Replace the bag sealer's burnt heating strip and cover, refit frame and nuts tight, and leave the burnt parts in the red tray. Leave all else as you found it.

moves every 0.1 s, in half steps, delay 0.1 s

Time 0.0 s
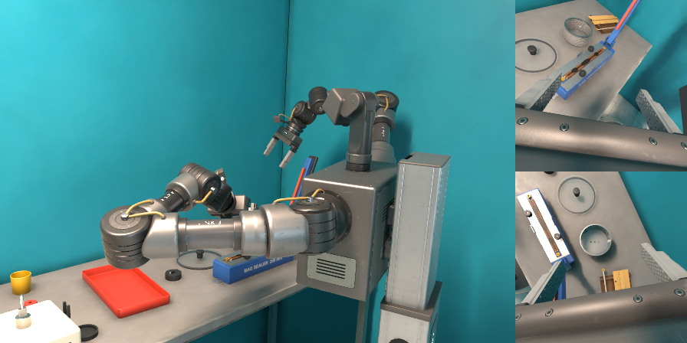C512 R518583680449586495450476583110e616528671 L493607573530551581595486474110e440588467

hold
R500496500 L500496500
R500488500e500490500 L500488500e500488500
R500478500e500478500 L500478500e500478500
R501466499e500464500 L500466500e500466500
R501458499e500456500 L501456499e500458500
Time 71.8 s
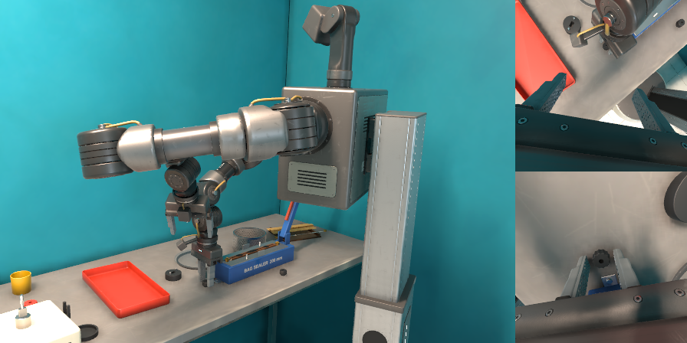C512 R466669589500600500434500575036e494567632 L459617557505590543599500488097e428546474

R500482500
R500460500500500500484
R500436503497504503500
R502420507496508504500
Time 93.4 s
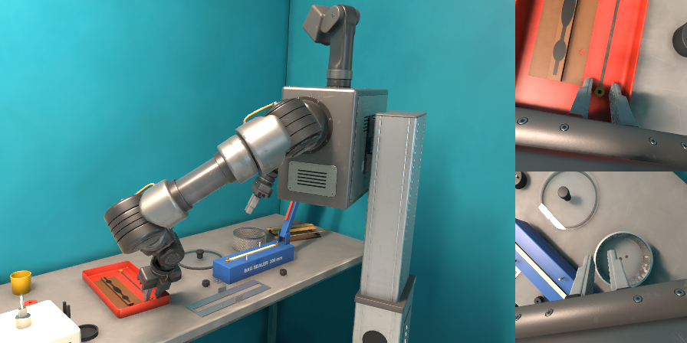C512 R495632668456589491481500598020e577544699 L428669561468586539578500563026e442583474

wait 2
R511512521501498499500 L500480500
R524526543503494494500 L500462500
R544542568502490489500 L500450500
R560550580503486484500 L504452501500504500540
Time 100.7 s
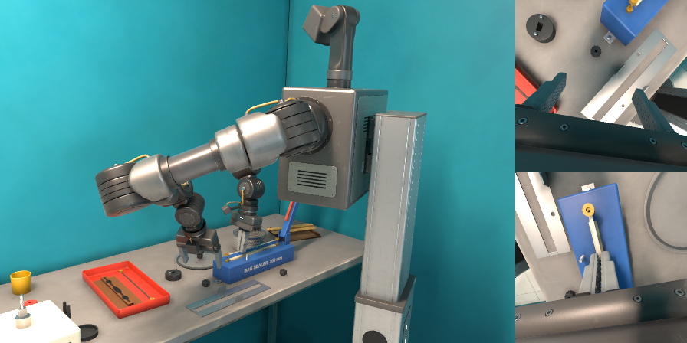C512 R492652616488599489429500571004e522560676 L465645570511590543597500475097e433568485

R501506499
R501510499
R500512500
R500512500
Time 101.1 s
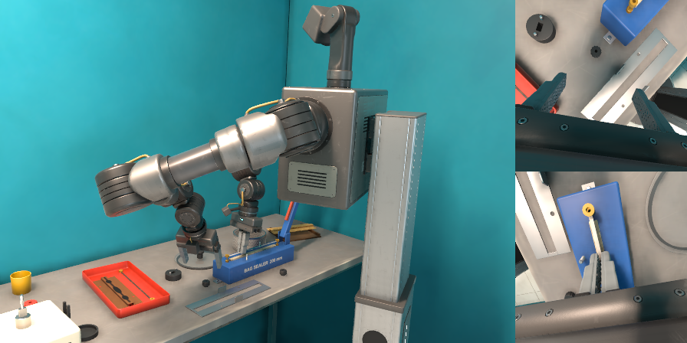C512 R493653615489599489429500571004e522561676 L465645570511590543597500475097e433568485

R500510500
R501508501
hold
hold
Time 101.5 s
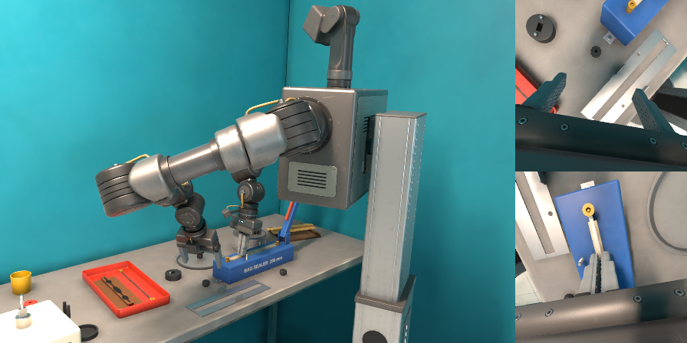C512 R492655615488599489429500571004e522563676 L465645570511590543597500475097e433568485

R500500500
hold
hold
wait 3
R500500500499500499510
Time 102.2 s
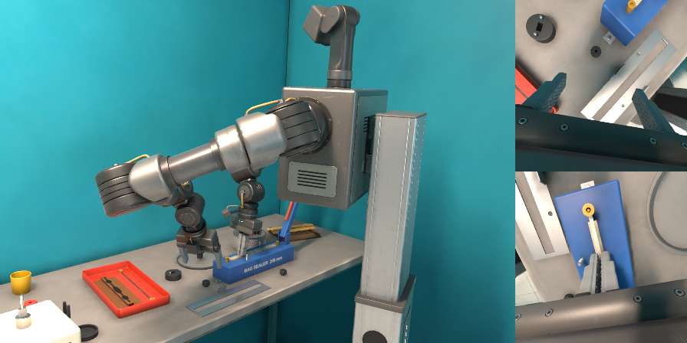C512 R492655615488599489429500571004e522563676 L465645570511590543597500475097e433568485

hold
hold
hold
hold
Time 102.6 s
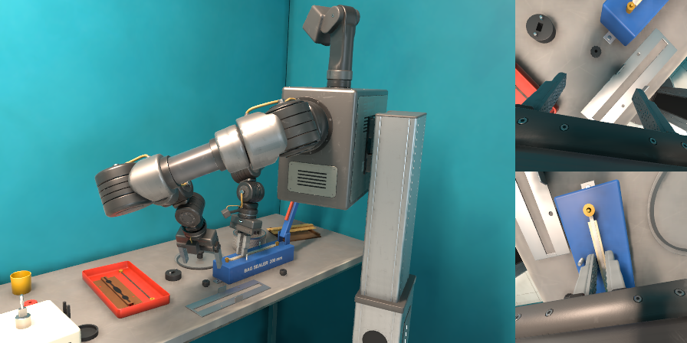C512 R492655615489599488429501571014e523563676 L465645570511590543597500475097e433568485

hold
R500476500
R500454506500504500500
R500446524500516503500
R501458549499534501500
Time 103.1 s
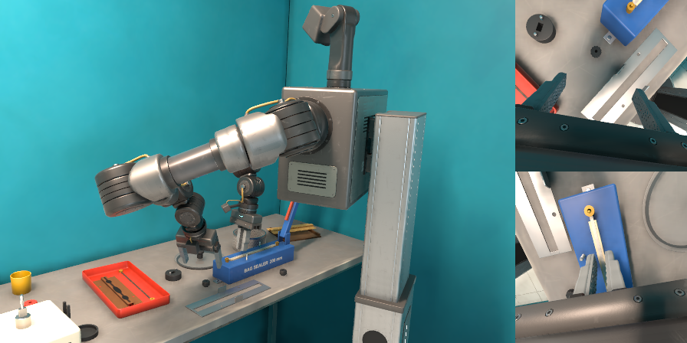C512 R492649616489599488431501572014e522560677 L465645570511590543597500475097e433568485

R504470586497556503500
R505482617497576506500
R512490634498590509500
R518492639498600511500
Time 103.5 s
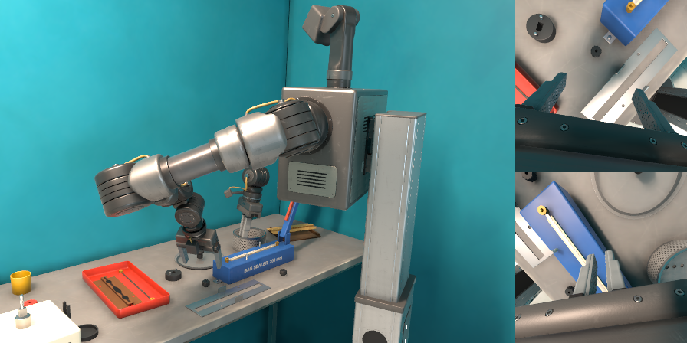C512 R493643635481598493467500594014e534554686 L465645570511590543597500475097e433568485

R525494637501604511500e596480540
R530492634502608510500
R533494631505610510500
R537494627506610508500
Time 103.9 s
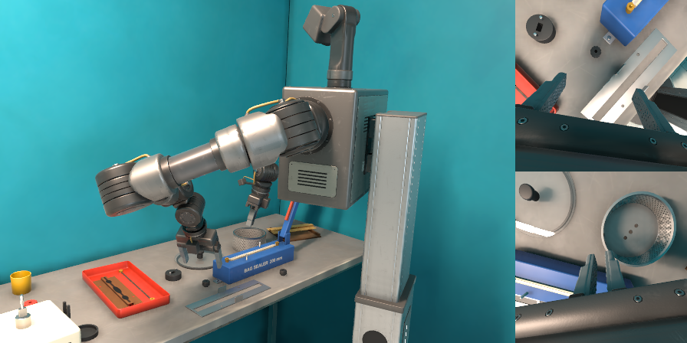C512 R498642663475596510540500592014e554550695 L465645570511590543597500475097e433568485

R542498624509610508500
R549500622510610506520
R559506620510610504500e506492503
R566512612510608501500
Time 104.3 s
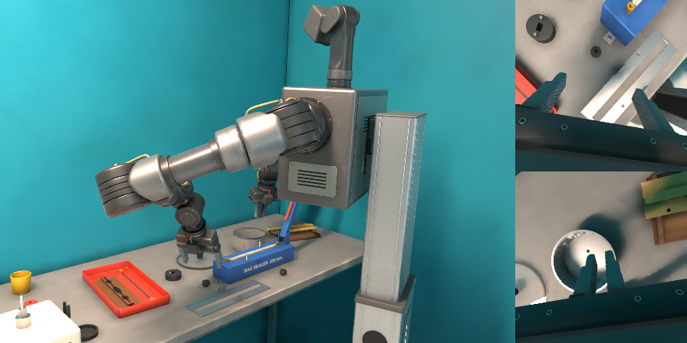C512 R508642688487594531593501538014e562549697 L465645570511590543597500475097e433568485

R576520608511608499500e490494499
R584526604513608498500e483492498
R591532600511606497500e481498497
R594538590510600495500e486516495
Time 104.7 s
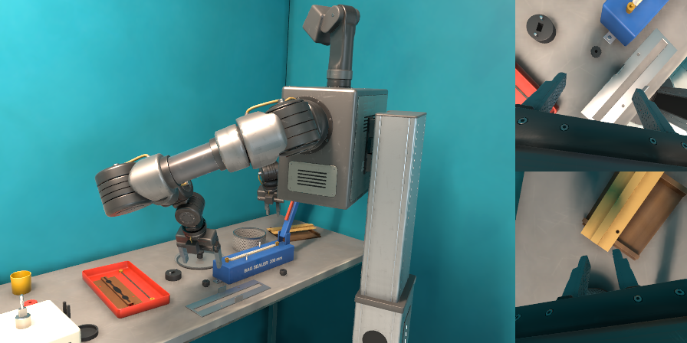C512 R524646710514591538593500464034e561547697 L465645570511590543597500475097e433568485

R594540584508590494500
R586540574505578494500
R566536556504556496500
R542528537503536497500
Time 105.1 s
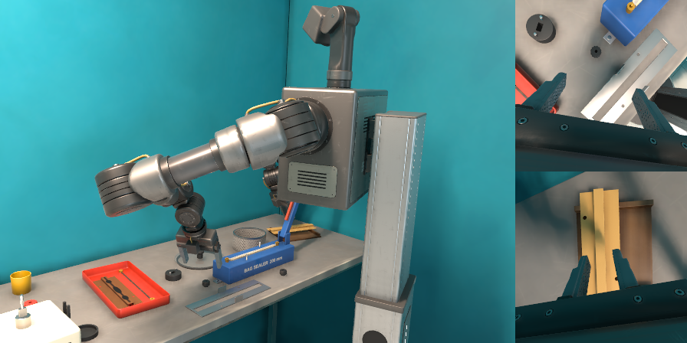C512 R542654727538589525555500417034e559552696 L465645570511590543597500475097e433568485

R519514517501516499500
R506504505
hold
hold
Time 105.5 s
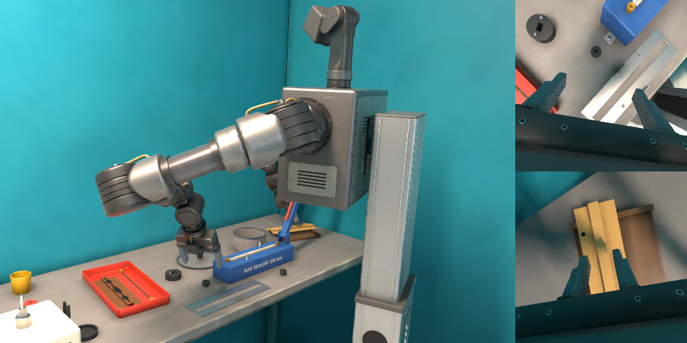C512 R546657730541588521546500411034e557556694 L465645570511590543597500475097e433568485

R503514500
R506526500
R506536500
R503534500
R499526499
